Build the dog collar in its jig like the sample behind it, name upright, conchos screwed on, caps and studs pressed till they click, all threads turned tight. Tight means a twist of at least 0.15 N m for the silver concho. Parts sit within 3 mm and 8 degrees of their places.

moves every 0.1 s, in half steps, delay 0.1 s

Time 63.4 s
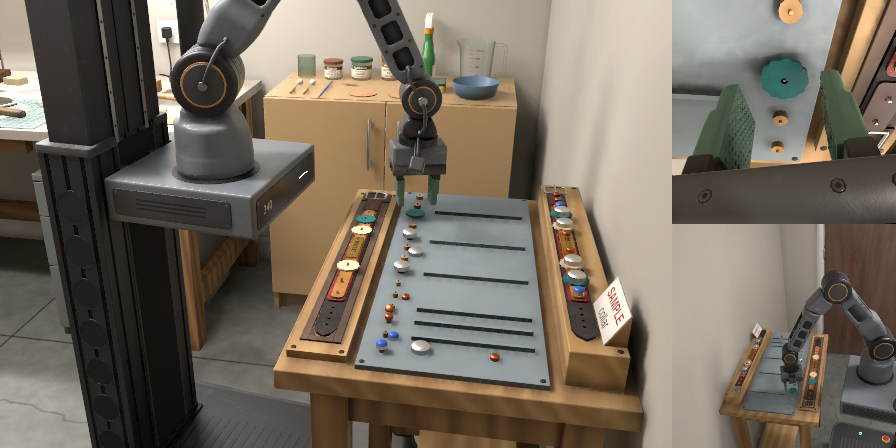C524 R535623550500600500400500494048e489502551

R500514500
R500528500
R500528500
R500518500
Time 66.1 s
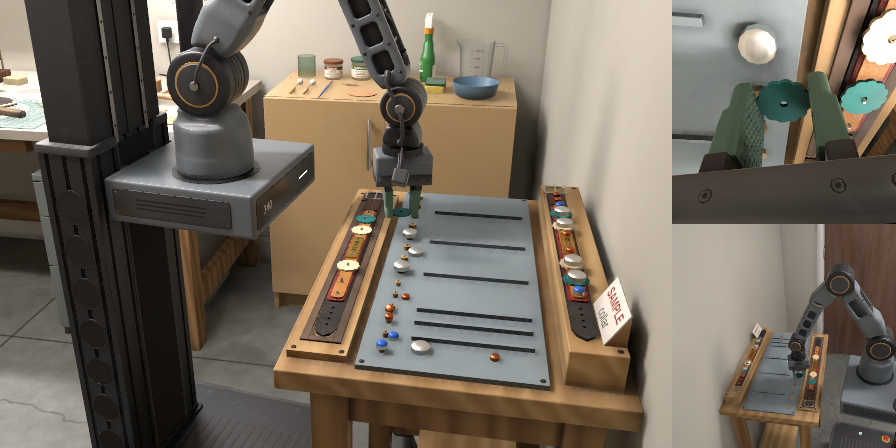C524 R525622531501600501400501494033e484499541

R451500408
R453500408
R453500406
R453502406
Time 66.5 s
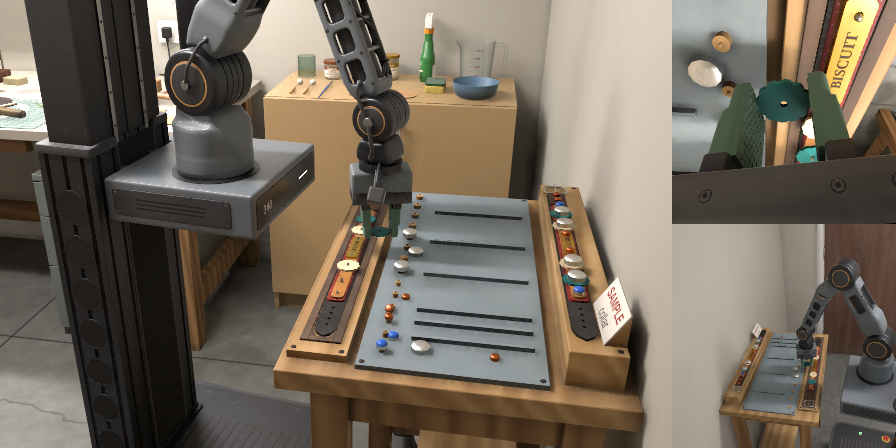C524 R515622511501600501400501494033e478498531

R453502408
R454502414
R460502421
R470510438
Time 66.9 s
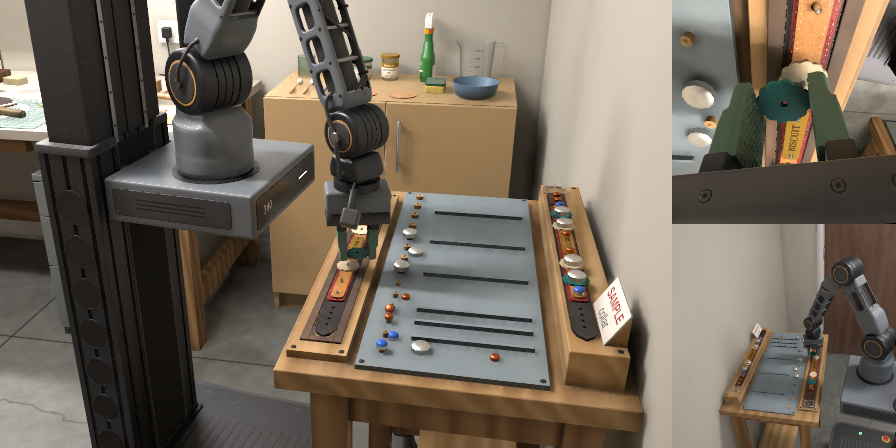C524 R504622491501600500400501494033e473500522

R481516458
R491514479
hold
hold
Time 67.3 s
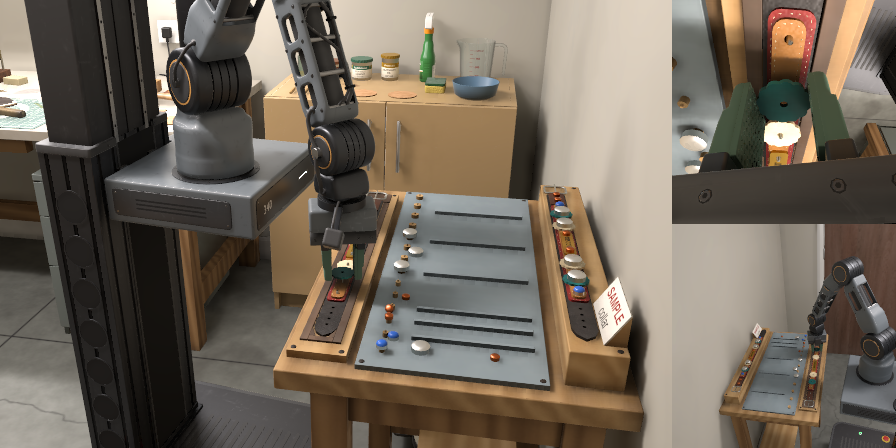C524 R500625481501600500400501494033e472502516

hold
R500502500500498500500
R500504500
R500508500
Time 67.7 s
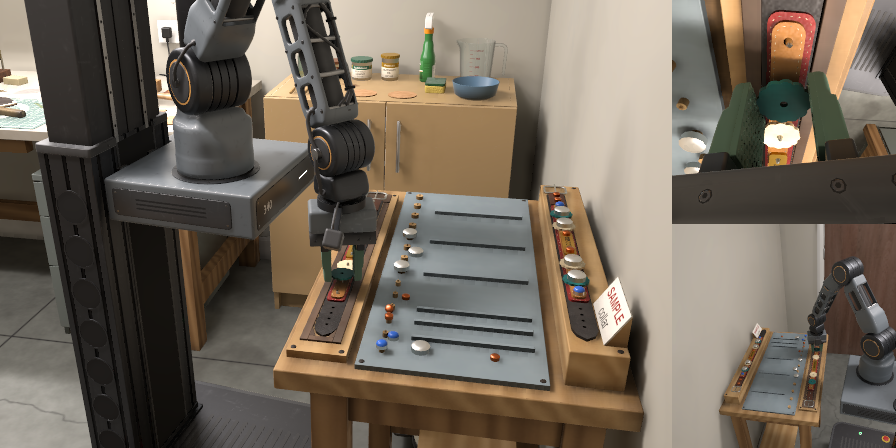C524 R500625481501600500400501494033e472502515

R500510500
R500510500
R500510500
R500508500
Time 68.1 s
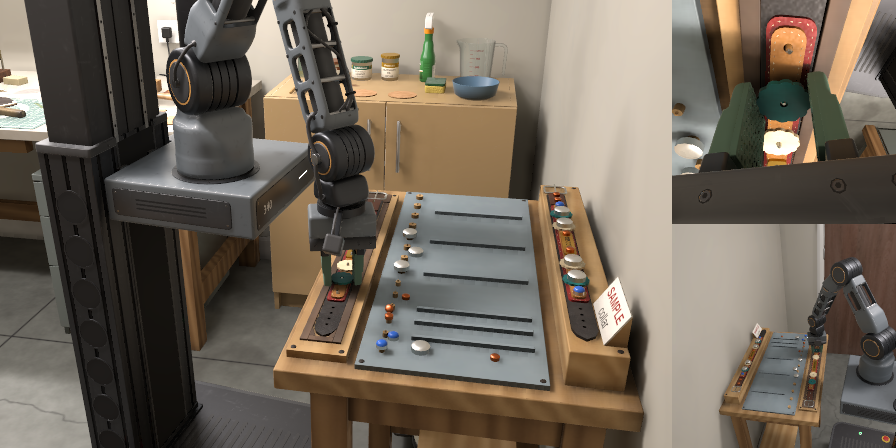C524 R500627481501600500400501494033e473503514

hold
hold
R500500500500500500510
R500500500500500500508
hold
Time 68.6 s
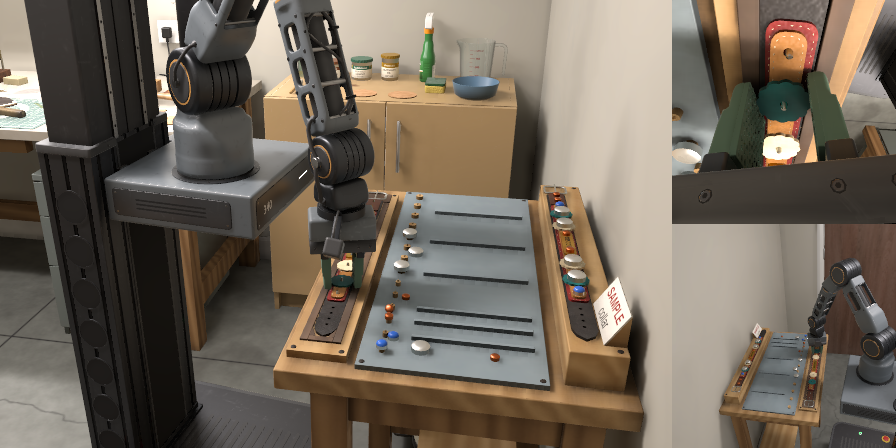C524 R500628481501600500400501494033e474504514

hold
hold
hold
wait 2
R500488500
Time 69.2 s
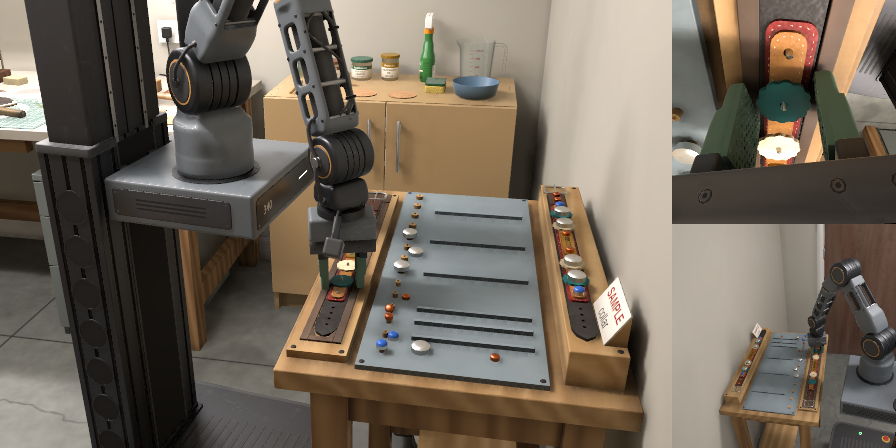C524 R500628481501600500400501494041e474504514

R504474501500502500496
R520466511500516500500
R540466522500530500500
R560478535500542502500
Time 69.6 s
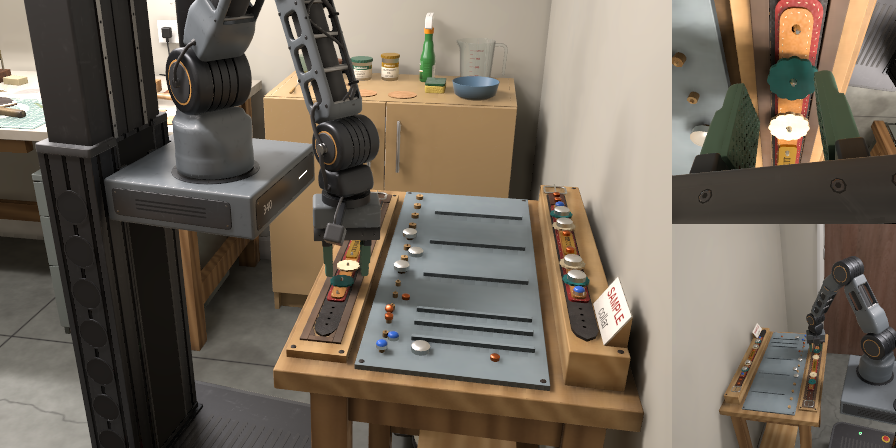C524 R502622483501600500400501502039e472501517

R571492544500548500500
R571500544500550500500
R567504538502550500500
R551510529502546500500
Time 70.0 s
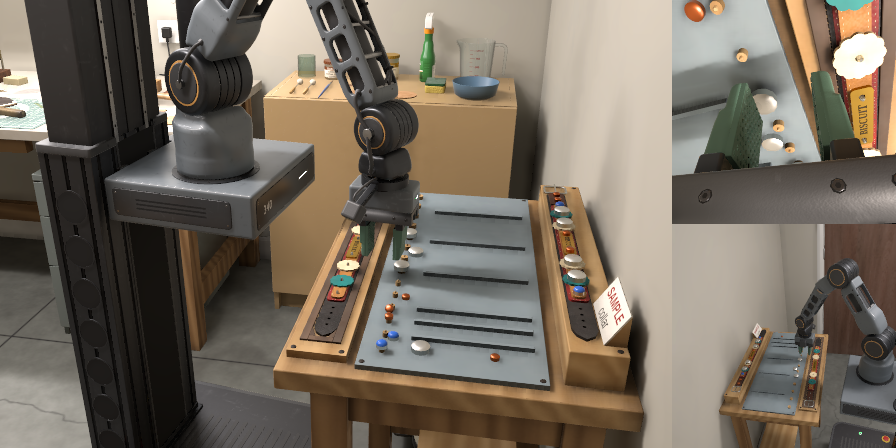C524 R517620492500600499407500537037e478501523

R533516519500538498500
R516512510500520498500
R504504501500506500500
hold
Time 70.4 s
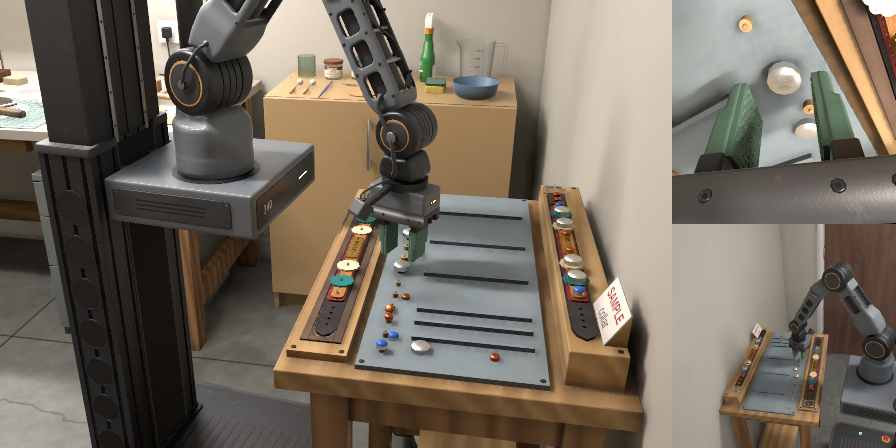C524 R524623496500600500417500556037e483504524

hold
R498514500
R498526500
R500526498
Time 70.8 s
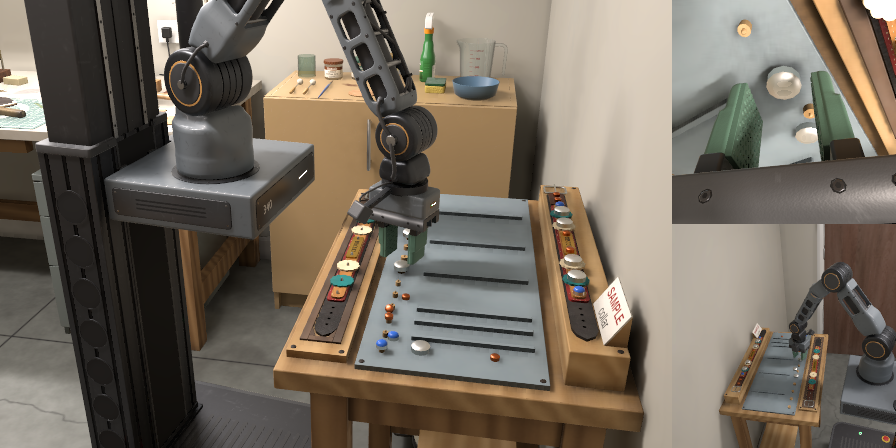C524 R523625496500600500417500556037e484505524

R500520498
R500512500
R500506500
hold
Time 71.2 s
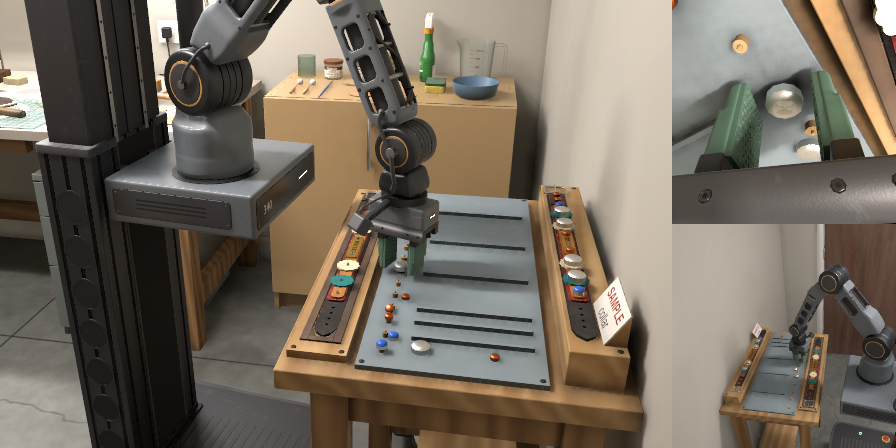C524 R523629495500600500417500556037e486507522

hold
R500500500500500500476
hold
hold
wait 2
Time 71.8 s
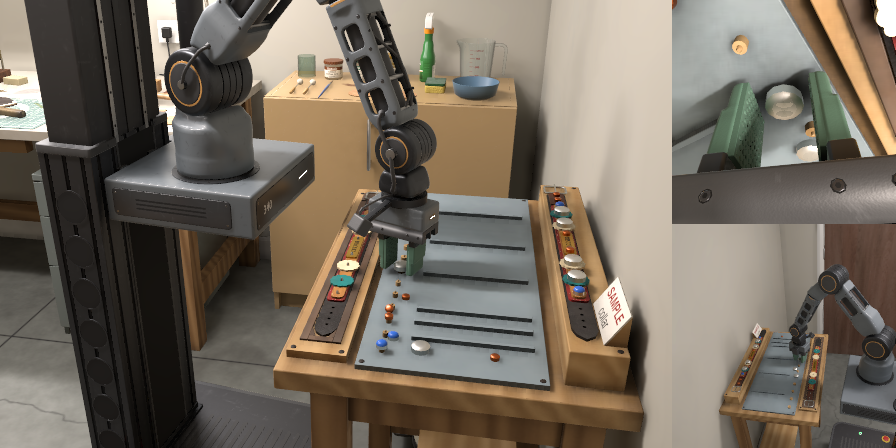C524 R523629495500600500417500556035e486507522

hold
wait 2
R500490500
R498478498500498500500
R480468489500484500500
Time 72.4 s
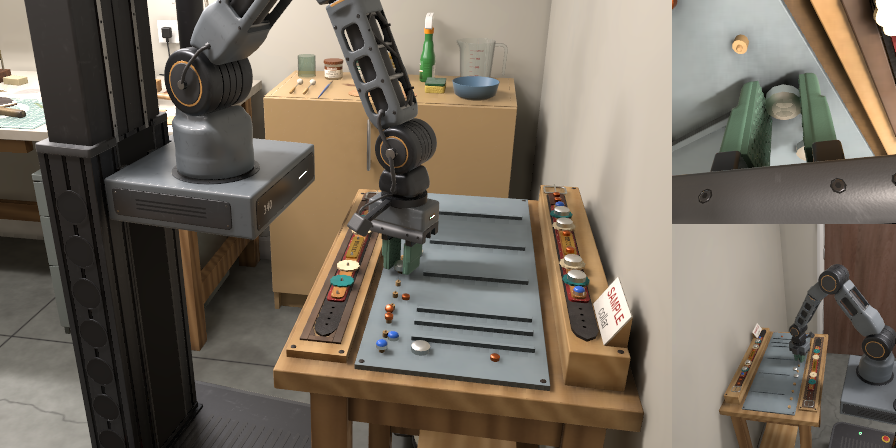C524 R523628495500600500417500556023e486507522

R460464478500468500500
R442476466500456500500
R429492460500450500500
R429500456500446500500
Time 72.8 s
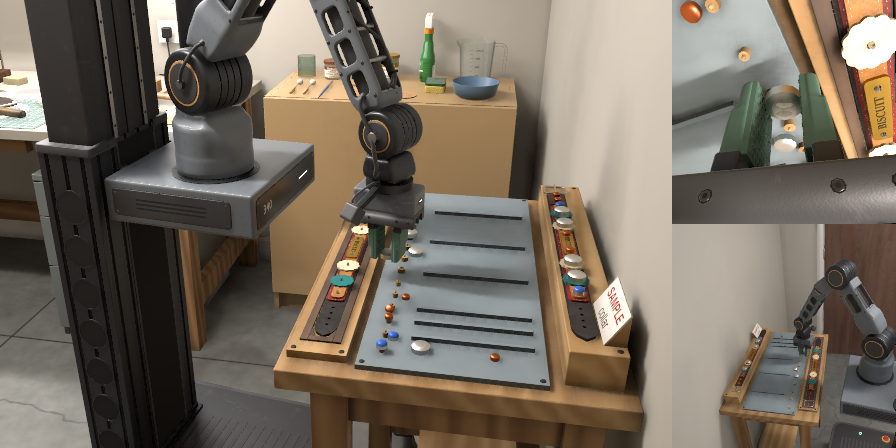C524 R516622491500600500407500537023e479502522

R433502460500446500500
R449510471500452502500
R467516483500462502500
R484512490500478500500
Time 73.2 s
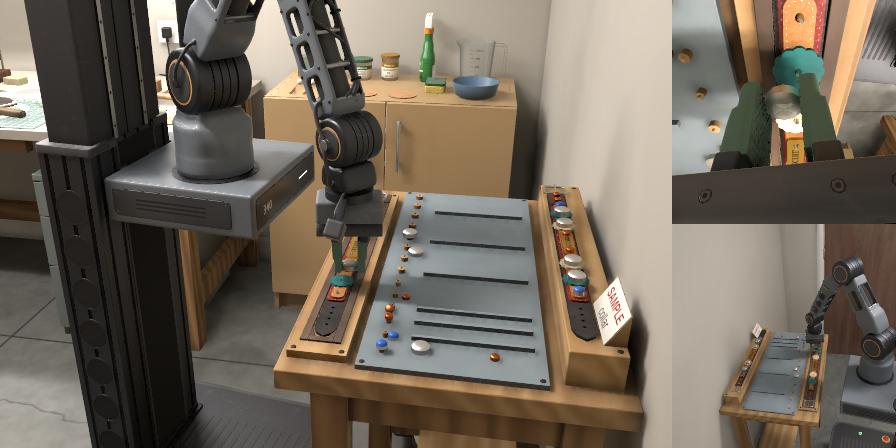C524 R501623483500600500400500500023e472501517

R495504497
R500500500498498500500
hold
hold
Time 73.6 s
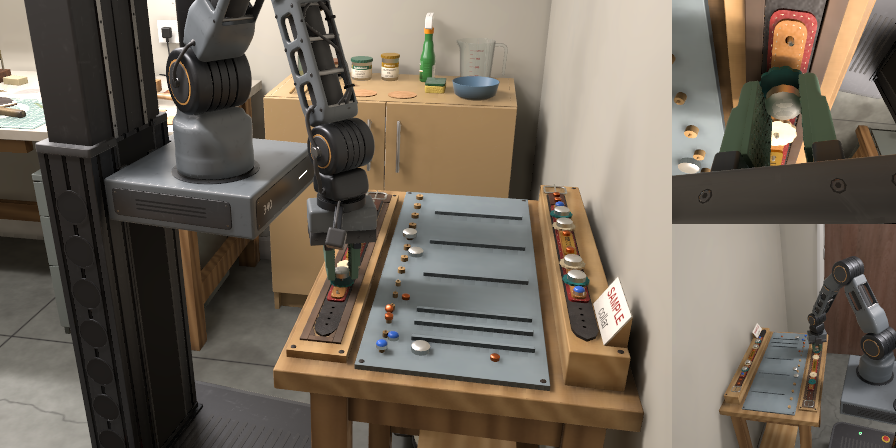C524 R499624481500600500401500489023e472502516

hold
R500504500
R500506500
R502506500
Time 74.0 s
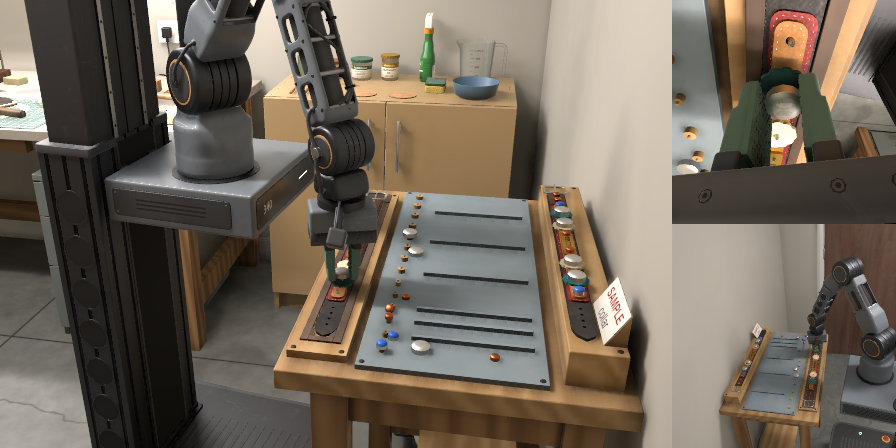C524 R499625481500600500401500489023e472502516

R502504500
R500504500
R500504500
R500504500
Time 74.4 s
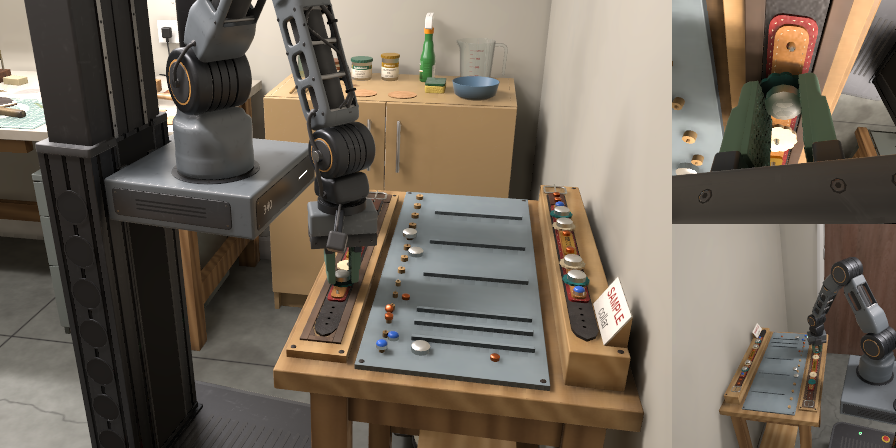C524 R499626481500600500401500489023e473503515

R500500500
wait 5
R500500500500546500500
R500500500500594500500
R502500500500610500500
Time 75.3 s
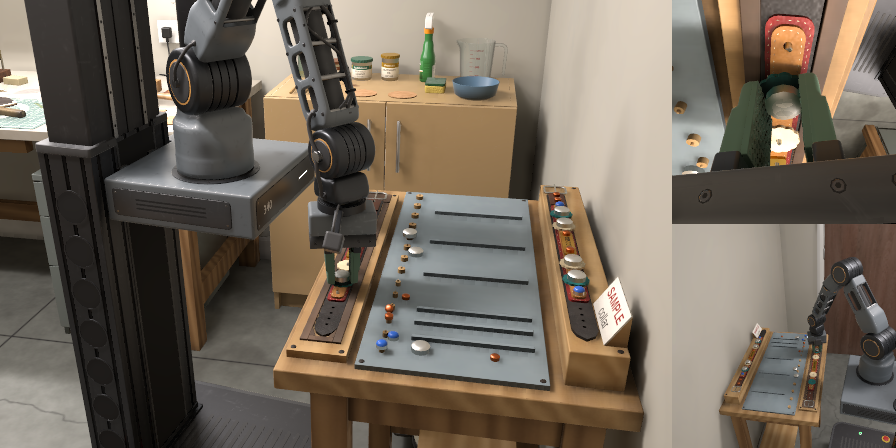C524 R499626481500600500400500503023e473503515

R502500500500610500500
R502500500500610500500
R502500500500612500500
R502500500500612500500
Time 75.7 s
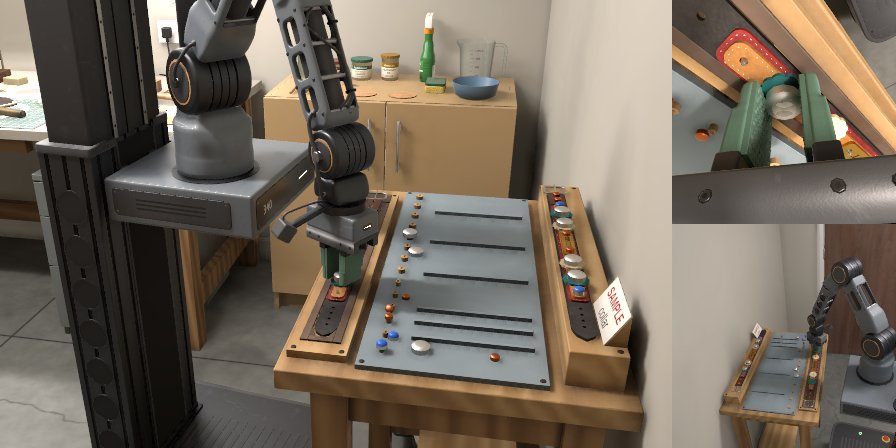C524 R499626481500600500435500576023e473503515

R502500500500612500500
R502500500500612500500
R500500500500614500500
R500500500500612498500
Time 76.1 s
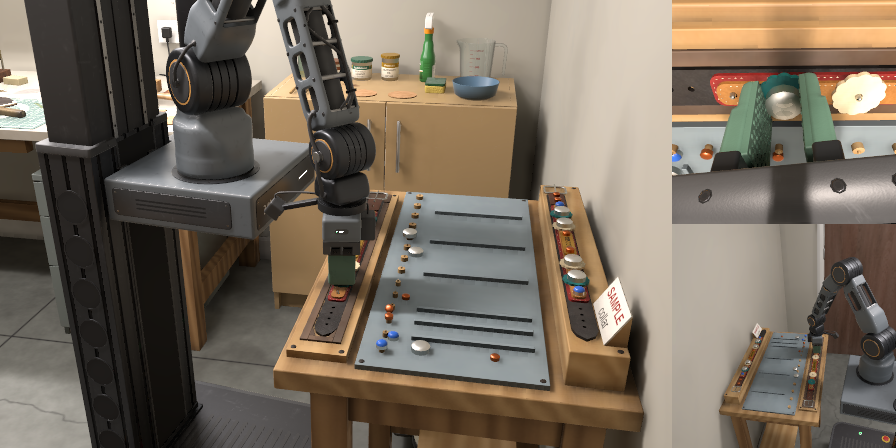C524 R500626481500600500513500599023e473503515

R500500500500612500500
R500500500500610500500
R502500500500612500500
R500500500500612500500
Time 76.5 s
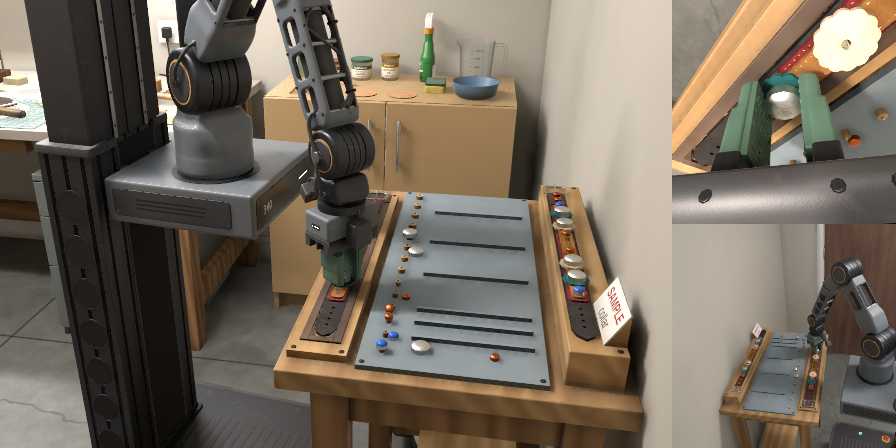C524 R500626481500600500577500564023e473503515

R500500500500612500500
R500500500500612500500
R500500500500612500500
R500500500500612500500
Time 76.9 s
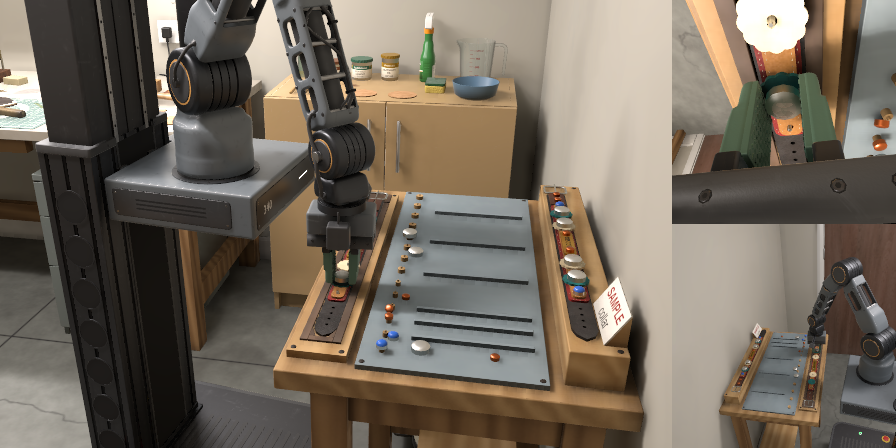C524 R500626481500600500597500475023e473503515

R500500500500610500500
R500500500500612500500
R500500500500612500500
R500500500500612500500
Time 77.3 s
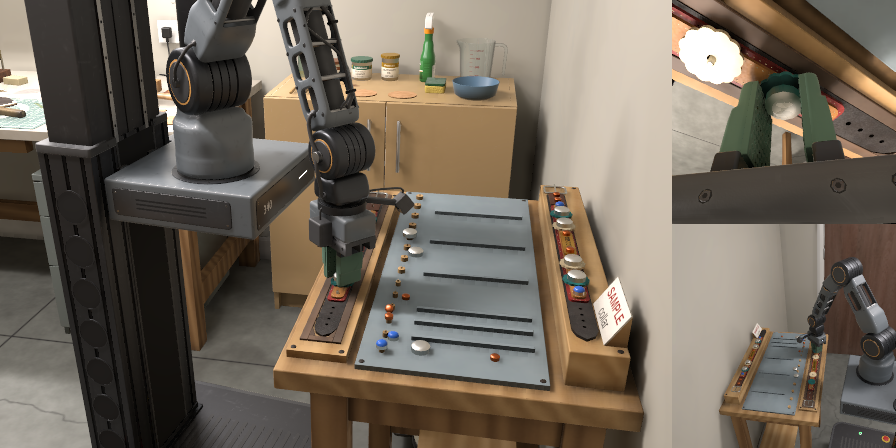C524 R500626481500600500546500411023e473503515

R500500500500612500500
R500500500500612500500
R500500500500604500510
R500500500500568500507
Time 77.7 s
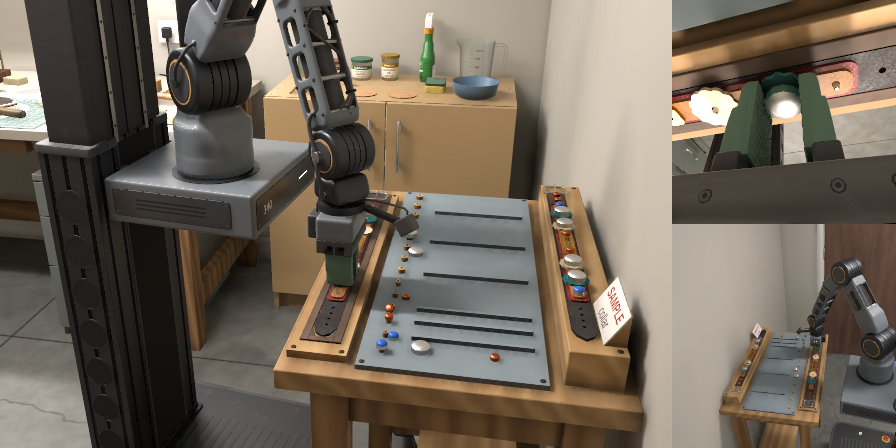C524 R500626481500600500465500406023e473503515

hold
hold
R500500500500492500500
R500500500500454500500
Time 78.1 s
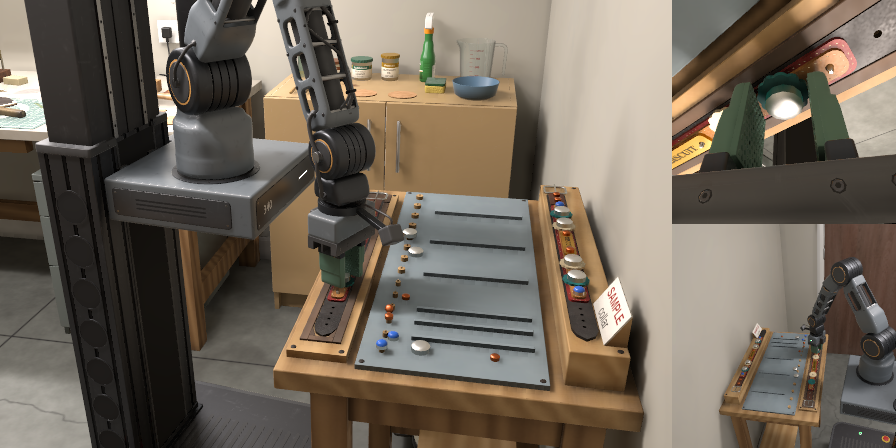C524 R500626481500600500439500421031e473503515

R500500500500410500500
R500500500500390500500
R500500500500388500500
R500500500500388500500
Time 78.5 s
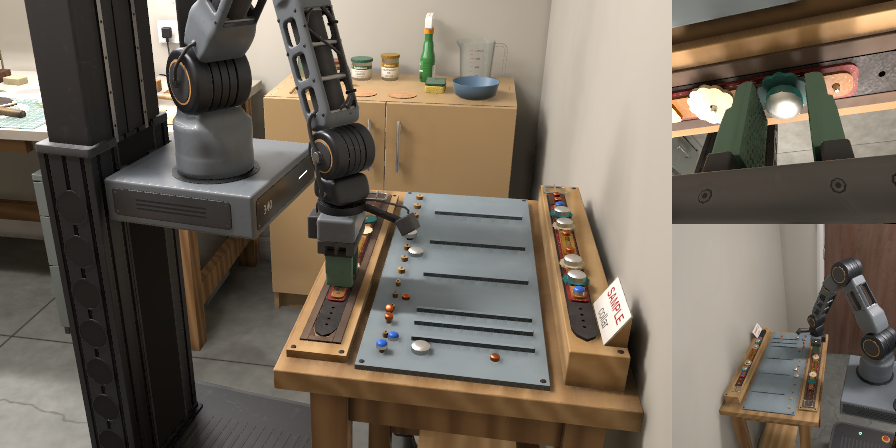C524 R500626481500600500479500402030e473503515

R500500500500388500500
R500500500500388500500
R500500500500388500500
R500500500500388500500
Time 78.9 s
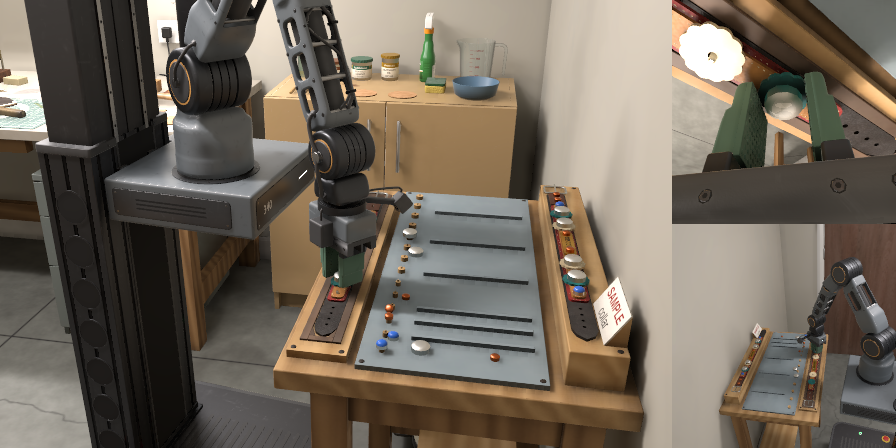C524 R500626481500600499567499426030e473503515

R500500500500388500500
R500500500500388500500
R500498500500388500500
R500498500500388500500
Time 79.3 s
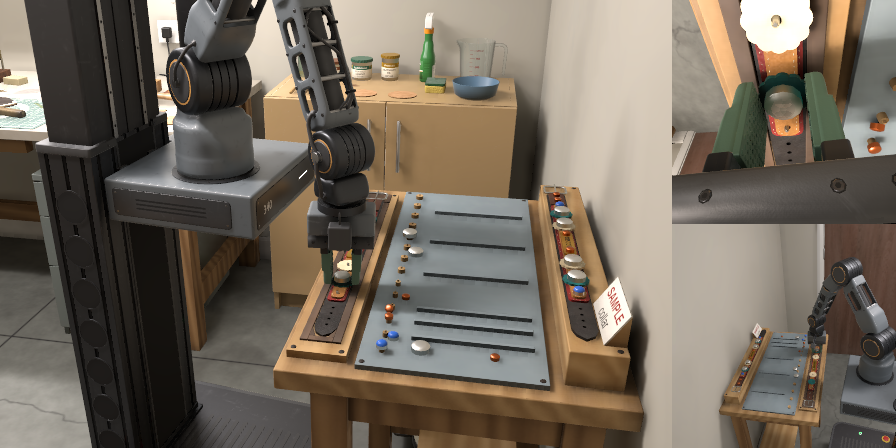C524 R500626481500600500600500501030e473503515

R500500500500388500500
R500500500500386500500
R500500500500388500500
R500500500500388500500
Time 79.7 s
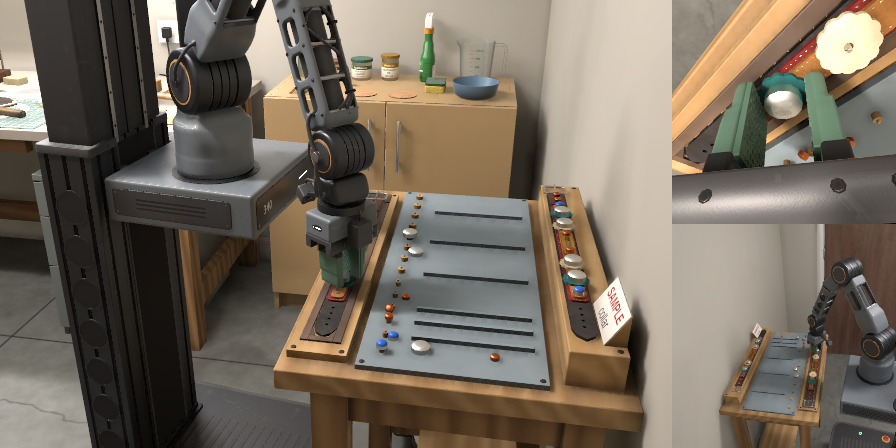C524 R500626481501600500565500576030e473503515

R500500500500386500500
R500500500498388500500
R500500500498388500500
R500500500500388500500
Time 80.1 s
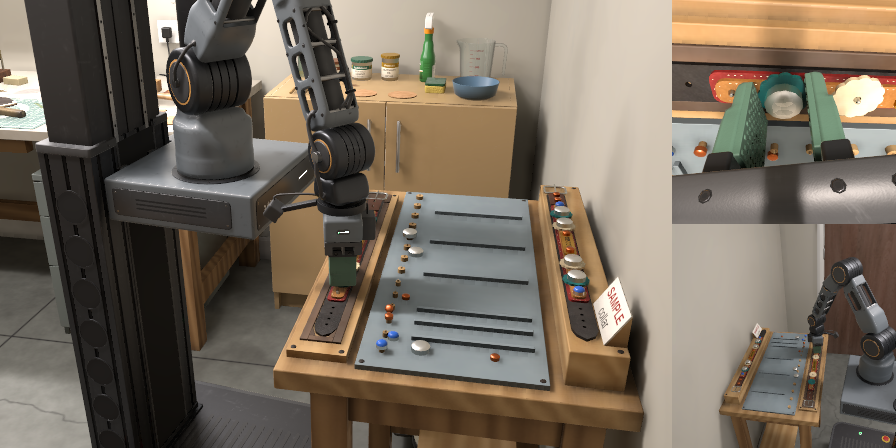C524 R500626481500600500487500599030e473503515

R500500500500388500500
R500498500500388500500
R500498500500388500500
R500500500500388500500
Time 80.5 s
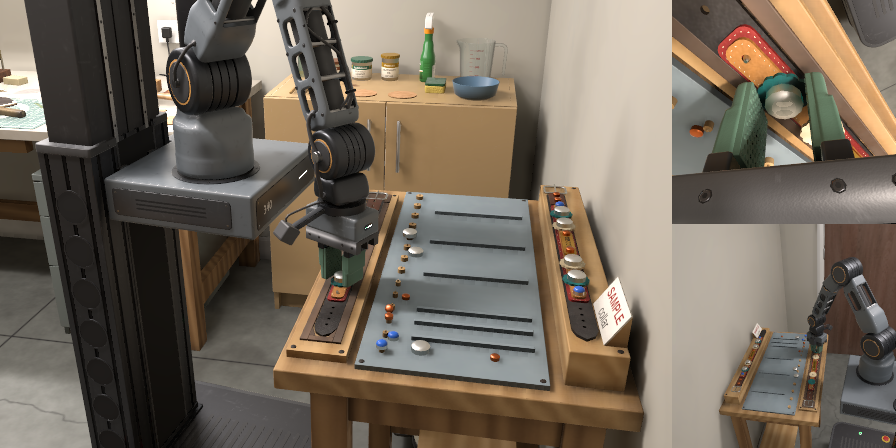C524 R500626481500600500417500556030e473503515

R500500500500396500484
R500500500500434500500
hold
R500500500500496500500
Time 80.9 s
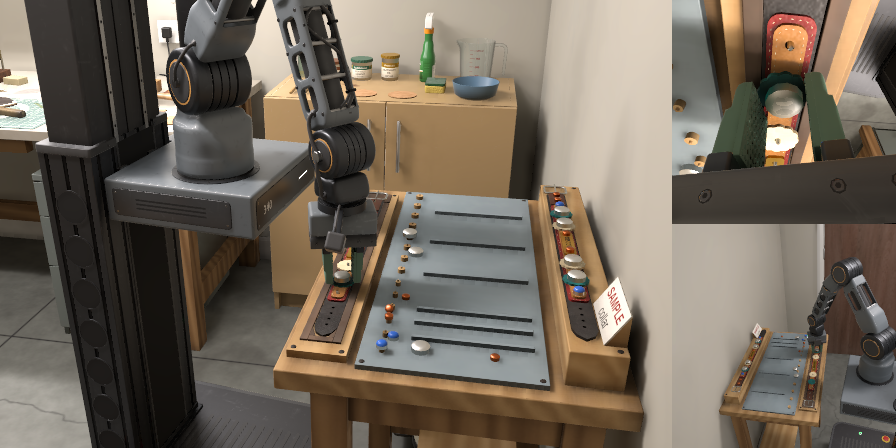C524 R500626481500600500401500489029e473503515

hold
hold
hold
hold
R500500500500548500500
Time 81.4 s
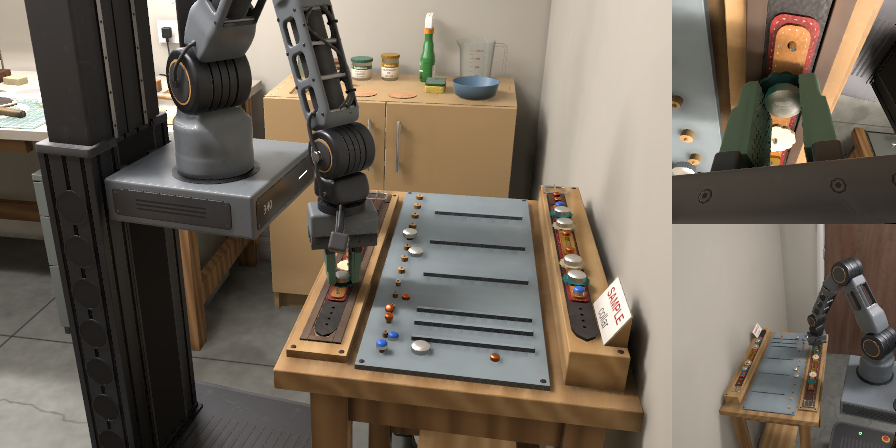C524 R500626481500600500401500487023e473503515

R500500500500594500500
R500500500500610500500
R500500500500612500500
R500500500500612500500
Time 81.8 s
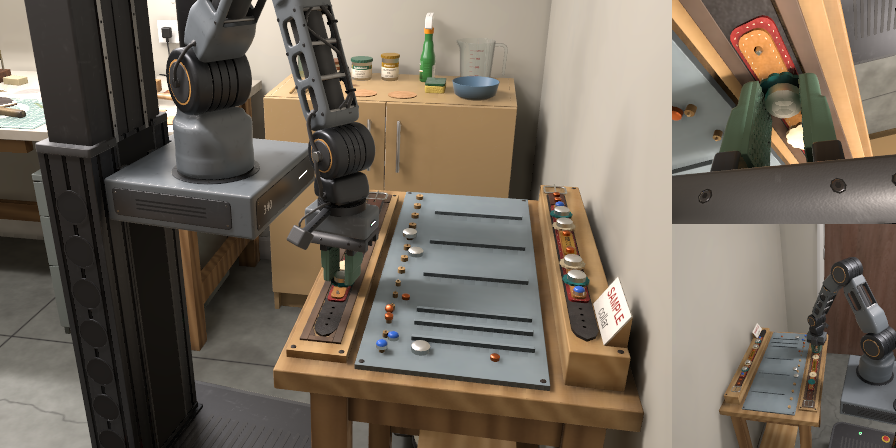C524 R500626481500600500414500551023e473503515

R500500500500614500500
R500500500500614500500
R500500500500612500500
R500500500500612500500
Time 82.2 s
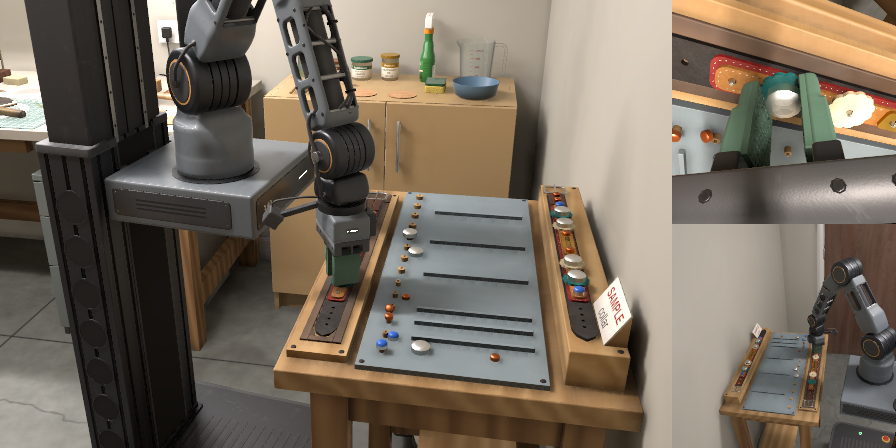C524 R500626481500600500481500598023e473503515

R500500500500612500500
R500500500500612500500
R500500500500614500500
R500500500500612500500
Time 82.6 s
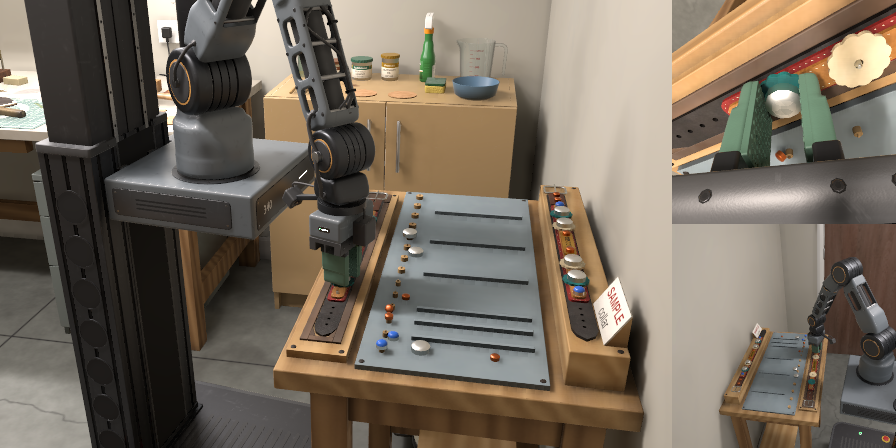C524 R500626481500600500561500579023e473503515

R500500500500612500500
R500500500500612500500
R500500500500612500500
R500500502500614500500
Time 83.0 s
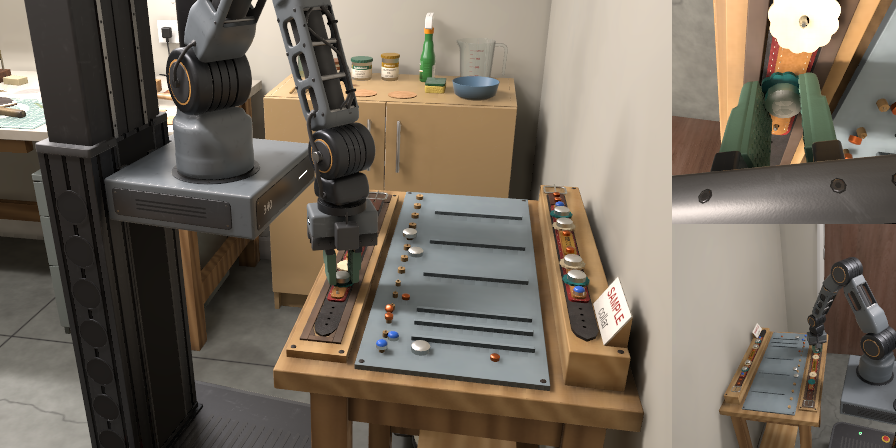C524 R500626481500600500600500507023e473503515

R500500502500614500500
R500500500500612500500
R500500500500612500500
R500500500500612500500
